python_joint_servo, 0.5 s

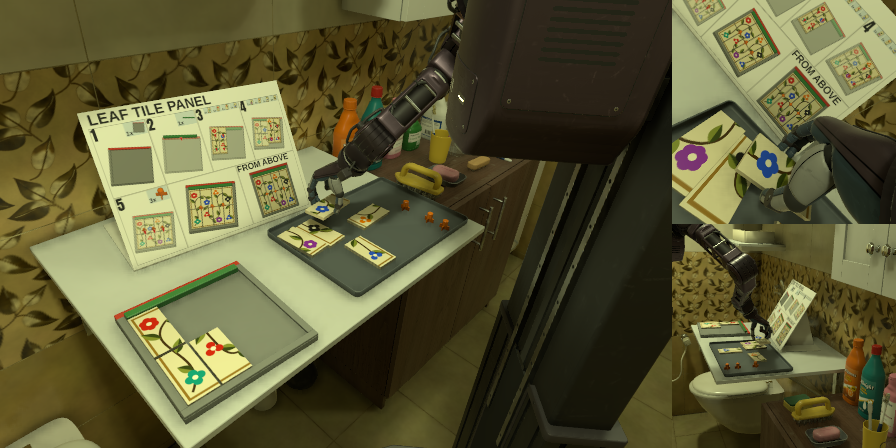R joints -28 64 -26 117 -7 -59 100, 280 -351 62, 0 0 -100, 82 -57 0, 45, tips 12 10 104, 20 68 106, 5 69 105, -9 35 48, -18 34 43. Torso joints 927. Base. Camera 229 502 577, 3 -83 -55, -100 -7 5
arm.servo_j([-0.487, 1.120, -0.453, 2.046, -0.128, -1.025, 1.749])
arm.gripper.move(0.045)
arm.move_thumb(0.012, 0.010, 0.104)
arm.move_index(0.020, 0.068, 0.106)
arm.move_middle(0.005, 0.069, 0.105)
arm.move_ring(-0.009, 0.035, 0.048)
arm.move_little(-0.018, 0.034, 0.043)
torso.move(0.927)
base.move(0.000, 0.000, 0.000)

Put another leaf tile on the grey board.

arm.servo_j([-0.147, 0.992, -0.685, 2.061, -0.038, -0.984, 1.299])
arm.gripper.move(0.030)
arm.move_thumb(0.014, 0.026, 0.102)
arm.move_index(0.019, 0.060, 0.104)
arm.move_middle(0.006, 0.061, 0.104)
arm.move_ring(-0.008, 0.034, 0.048)
arm.move_little(-0.018, 0.034, 0.044)
